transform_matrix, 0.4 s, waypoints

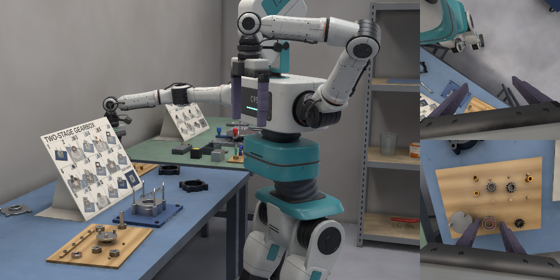R 461 -647 877, 1 1 -100, 86 51 1, 58. L 336 285 1201, 0 0 -100, 0 100 0, 128. Base. Camera 1107 1613 1450, -43 -88 -20, -90 44 0
right matrix: -0.508 0.862 0.011 0.461 0.862 0.508 0.009 -0.647 0.002 0.014 -1.000 0.877; gripper: 0.058
left matrix: -1.000 0.000 0.000 0.336 0.000 1.000 0.000 0.285 0.000 0.000 -1.000 1.201; gripper: 0.128
base: 0.000 0.000 0.000

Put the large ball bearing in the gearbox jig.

right matrix: -0.505 0.863 0.012 0.461 0.863 0.505 0.005 -0.647 -0.002 0.012 -1.000 0.877; gripper: 0.021
base: 0.000 0.000 0.001
